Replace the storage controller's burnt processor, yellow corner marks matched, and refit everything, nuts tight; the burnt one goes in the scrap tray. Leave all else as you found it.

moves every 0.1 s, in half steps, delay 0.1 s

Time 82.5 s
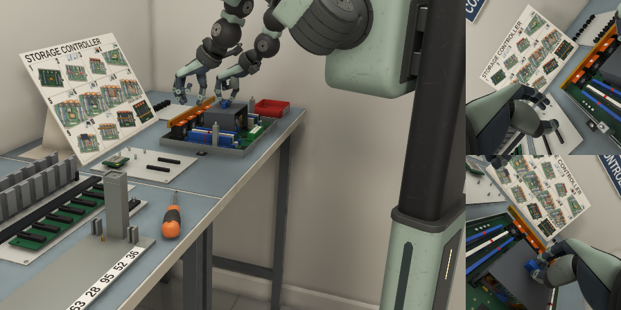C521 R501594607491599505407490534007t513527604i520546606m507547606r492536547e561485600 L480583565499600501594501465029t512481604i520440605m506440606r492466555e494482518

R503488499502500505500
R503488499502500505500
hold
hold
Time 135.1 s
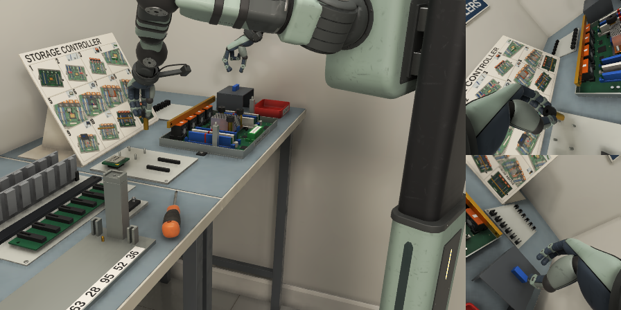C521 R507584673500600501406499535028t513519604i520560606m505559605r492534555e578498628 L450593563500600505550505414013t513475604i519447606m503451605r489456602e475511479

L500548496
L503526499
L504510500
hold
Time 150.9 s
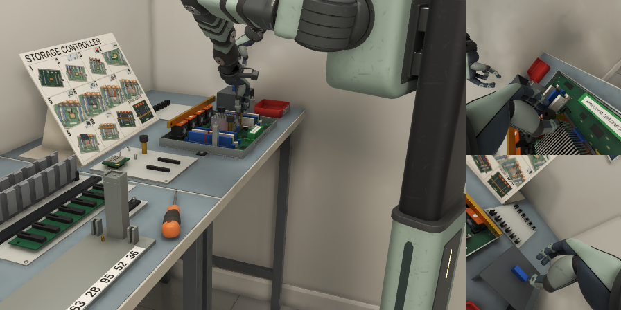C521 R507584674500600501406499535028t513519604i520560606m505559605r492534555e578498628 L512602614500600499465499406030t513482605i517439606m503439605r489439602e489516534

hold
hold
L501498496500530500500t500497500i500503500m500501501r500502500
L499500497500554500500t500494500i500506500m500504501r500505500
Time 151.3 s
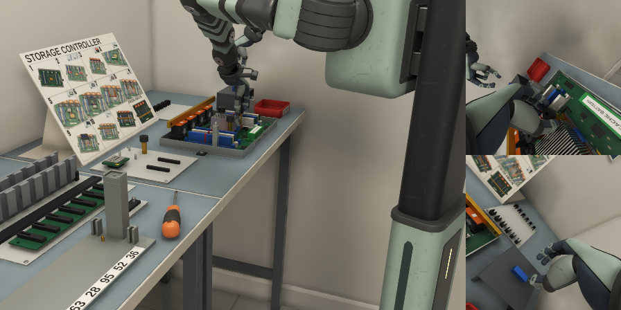C521 R507584674500600501406499535028t513519604i520560606m505559605r492534555e578498628 L512602615500600499462499407030t513482605i517439606m503439605r489439602e489516534

L498500499502538501500i500506500m500505500r500505500
L501500498502512501500t500494500i500506500m500506500r500505500
L501498496500502500500t500495500i500506500m500506500r500505500
Lt500499500i500506500m500506500r500505500
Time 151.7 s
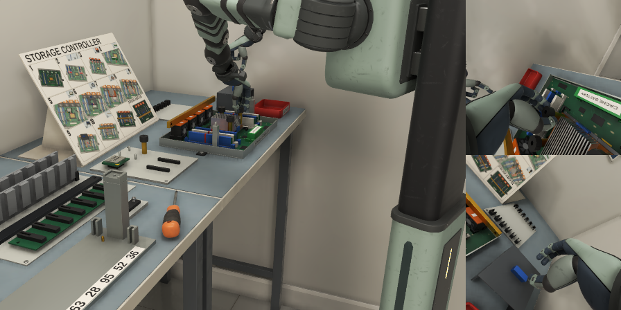C521 R507584674500600501406499535028t513519604i520560606m505559605r492534555e578498628 L512602615500600499442499419018t513476605i517445606m503445606r489445602e491516536

L501498496i500501499m500506499r500506500
Lt500493498i500504499m501502499r500507500
Lt501484496i500507498m501501499
Lt501482495i500508498m501502499
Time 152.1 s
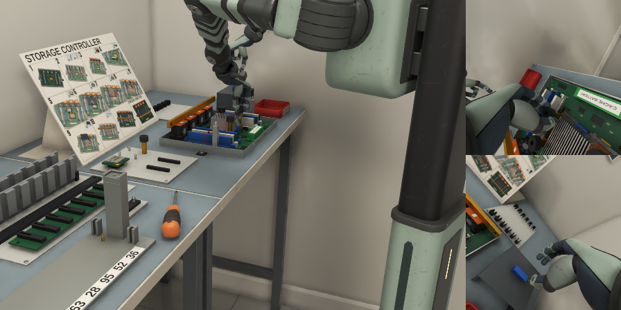C521 R507584674500600501406499535028t513519604i520560606m505559605r492534555e578498628 L512602615500600499442499418016t513476605i518447606m503448606r489452603e491516536

Li499509497m500504498
Li499510497m500506498
hold
Lt502485495
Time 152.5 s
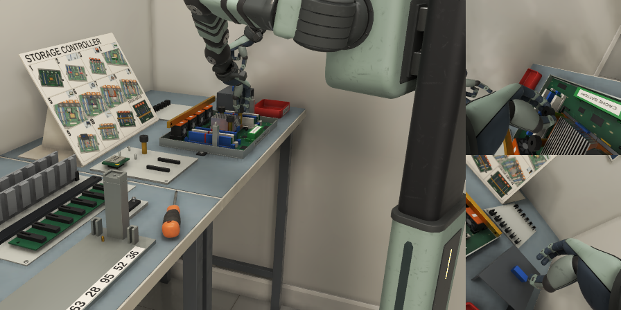C521 R507584674500600501406499535028t513519604i520560606m505559605r492534555e578498628 L512602615500600499442499418014t512474605i518447606m503447606r489454602e491516537

L501496498
L501494498
L501494496e498506499
L501494496500492500500e495510496
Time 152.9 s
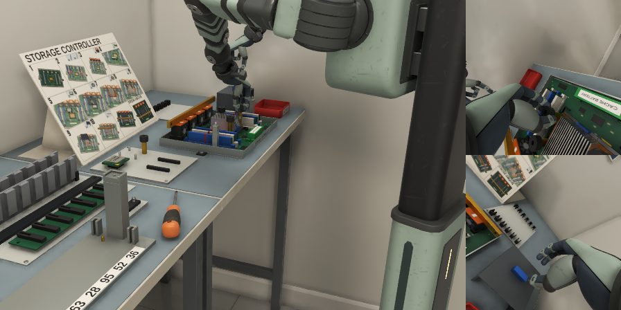C521 R507584674500600501406499535028t513519604i520560606m505559605r492534555e578498628 L512601615500600499442499418014t513474605i518447606m503447606r489454602e491516536

L500496496500462500500e490504488
L499498497500432500500
L501498498500412500500t502484495i499511496m500506497
L501498498500406500500t502482494i499512496m500507497
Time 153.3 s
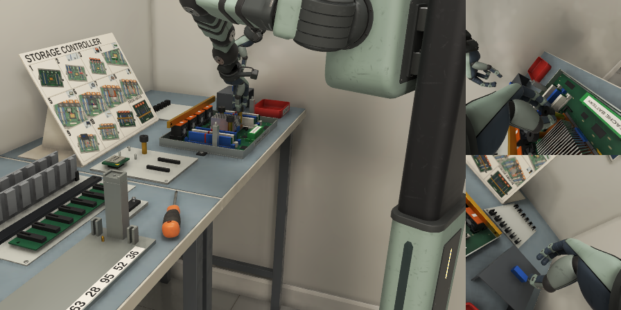C521 R507584674500600501406499535028t513519604i520560606m505559605r492534555e578498628 L511601615500600499474499403014t513474605i518447606m503447606r489454602e489516534

L501498498499402502500t502481493i499513495e525506531
L501498498499400502500t502480493
L501498498500400500500
L501498498500408500500
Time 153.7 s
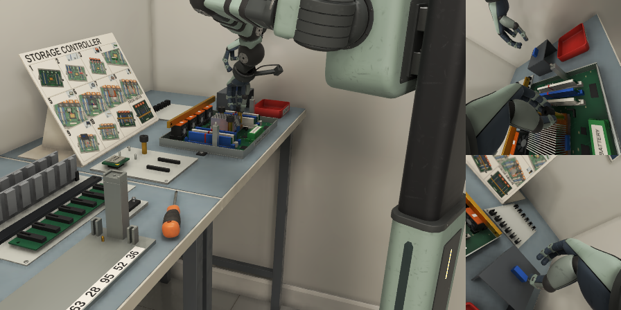C521 R507584674500600501406499535028t513519604i520560606m505559605r492534555e578498628 L511601615500600499546499411013t513474605i517448606m502448605r489454602e494517540

L501498498499442502500
hold
L500498496500496500500
hold
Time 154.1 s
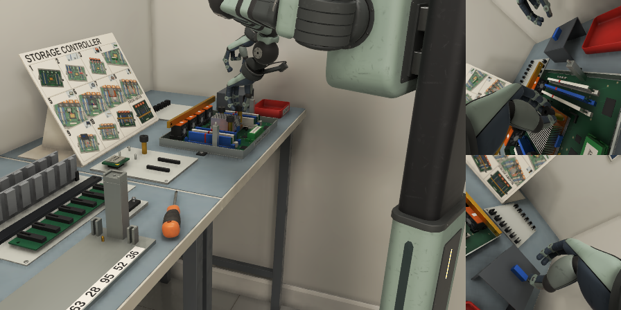C521 R507584674500600501406499535028t513519604i520560606m505559605r492534555e578498628 L511601615499600499574500432013t513474605i517448606m502448605r489454602e503519549

hold
L501484498
L499464497
L493440491500502500500
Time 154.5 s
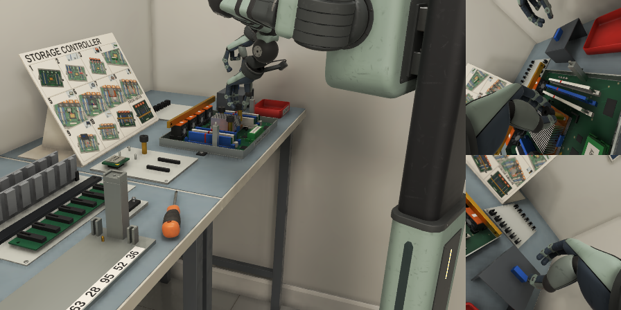C521 R507584674500600501406499535028t513519604i520560606m505559605r492534555e578498628 L511598615500600499574500433013t513474605i517448606m502448605r489454602e503518549

L479426482e483444477
L452440463502506501500
L426466447502510501500
L414486440502510501500
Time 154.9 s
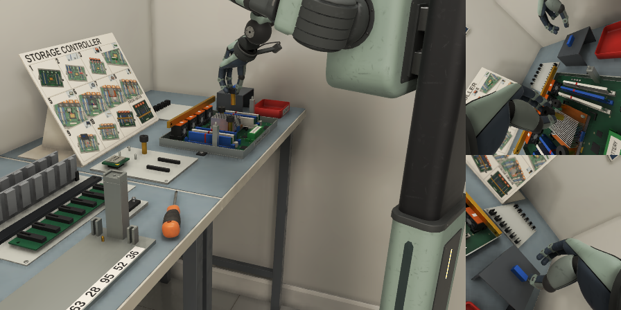C521 R507584674500600501406499535028t513519604i520560606m505559605r492534555e578498628 L504586610499600500571500430013t513474605i517448606m502448605r489454602e498508543

L412496439501510503500
L412500439501512503500
L414500438502512501500e447510403
L412500437502512501500e454516401
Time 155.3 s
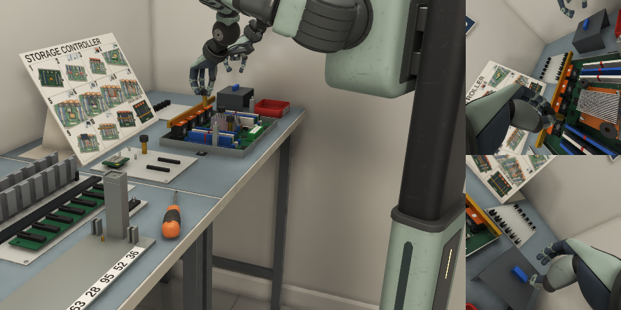C521 R507584674500600501406499535028t513519604i520560606m505559605r492534555e578498628 L484585597498600501565502424013t513474605i517448606m502448605r489454602e484505524

L411500437502512501500e465514406
L412500437501510503500e475512412
L412500439501510503500
L414500440502512501500
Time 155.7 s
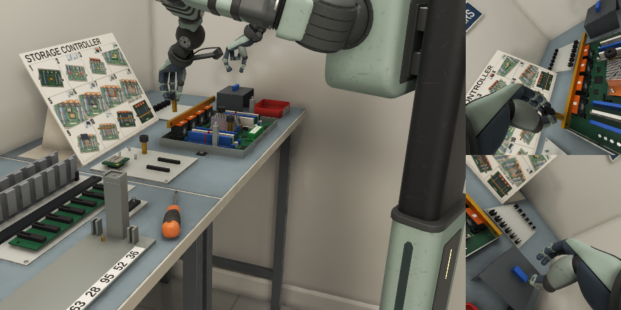C521 R507584674500600501406499535028t513519604i520560606m505559605r492534555e578498628 L465586583498600502559503419013t513474605i517448606m502448605r489454602e476508502

L412500439502512501500
L415510441501510503500
L424526446501510503500
L446554461e496538483
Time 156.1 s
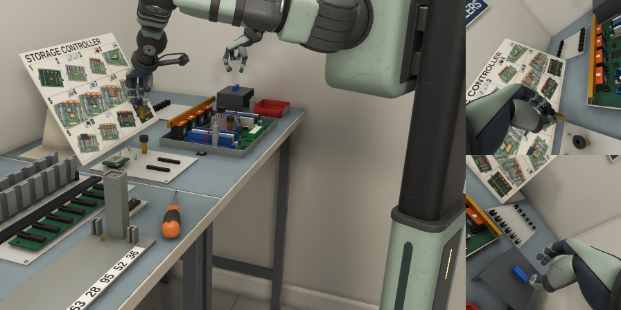C521 R507584674500600501406499535028t513519604i520560606m505559605r492534555e578498628 L446588571497600503552504415013t513474605i517448606m502448605r489454602e475510487

L470572478499504502500e494546504
L491564490e495540513
L501542498
L504518500502500501500
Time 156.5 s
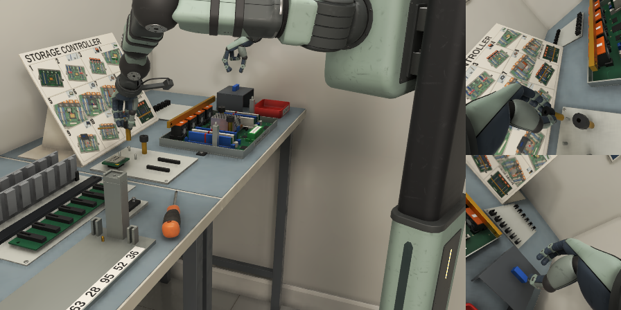C521 R507584674500600501406499535028t513519604i520560606m505559605r492534555e578498628 L440601566497600503549504413013t513474605i517448606m502448605r489454602e474519485

L504504500
hold
hold
hold
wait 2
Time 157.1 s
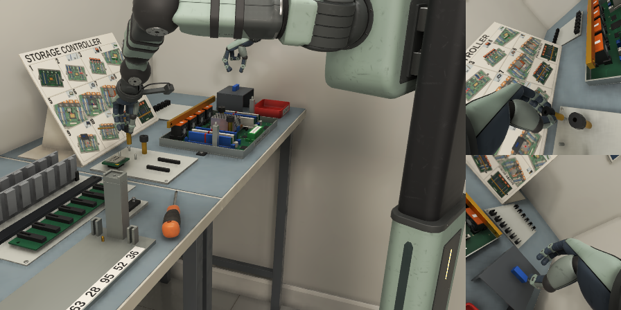C521 R507584674500600501406499535028t513519604i520560606m505559605r492534555e578498628 L440603566497600504549505413013t513474605i517448606m502448605r489454602e474520485

L504496501
hold
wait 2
L501502498
L501504496499500502500
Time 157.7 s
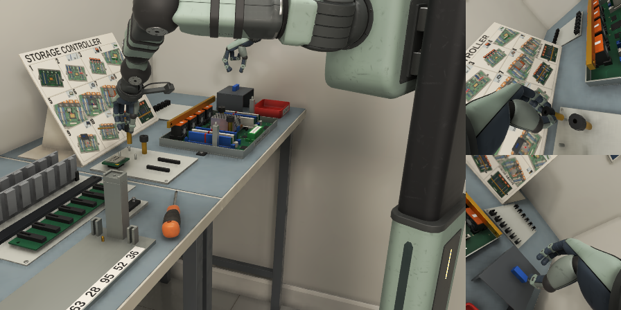C521 R507584674500600501406499535028t513519604i520560606m505559605r492534555e578498628 L440603567497600503549505413013t513474605i517448606m502448605r489454602e474520486

L501506496
L503506499
L503506499
L503508499
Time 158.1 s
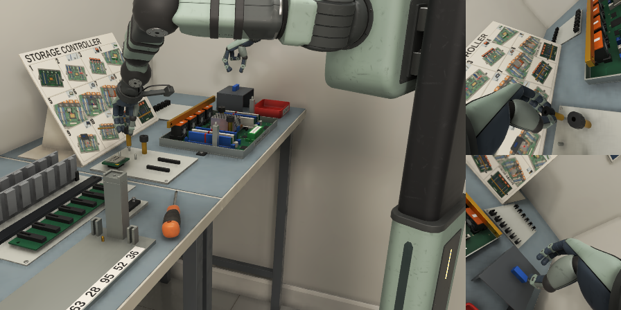C521 R507584674500600501406499535028t513519604i520560606m505559605r492534555e578498628 L440604566496600503549505413013t513474605i517448606m502448605r489454602e474521486

L503510499
L503510499
L503510499
L503508499
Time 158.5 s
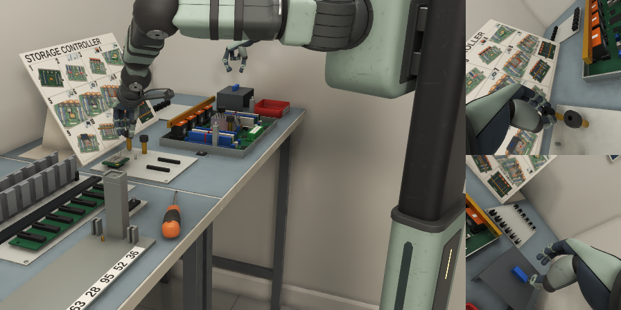C521 R507584674500600501406499535028t513519604i520560606m505559605r492534555e578498628 L440607566496600503549505413013t513474605i517448606m502448605r489454602e473522486

L503504499
Lt501481493m501507497
hold
hold
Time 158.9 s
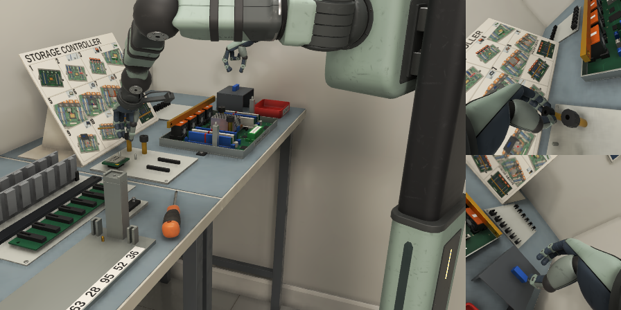C521 R507584674500600501406499535028t513519604i520560606m505559605r492534555e578498628 L440608566496600503549505413013t512474605i517448606m502448605r489454602e473523487

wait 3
L501500498
hold
hold
L503500499t501485495i500509497m501505498
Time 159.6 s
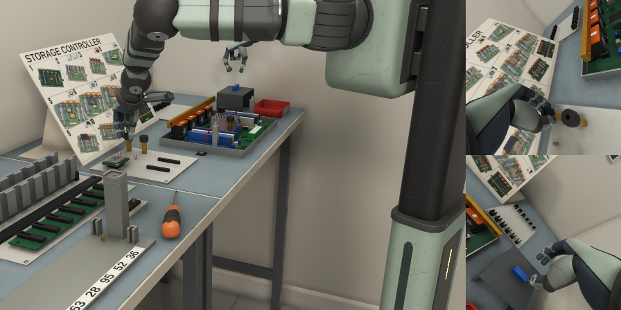C521 R507584674500600501406499535028t513519604i520560606m505559605r492534555e578498628 L440608566496600503549505413013t512474605i517448606m503448605r489454602e473523487

Lt500495499i500503499m500502499
Lt500501500i500499500m500499500
Lr500499500
Lt500501500i500499500m500499500r500498500
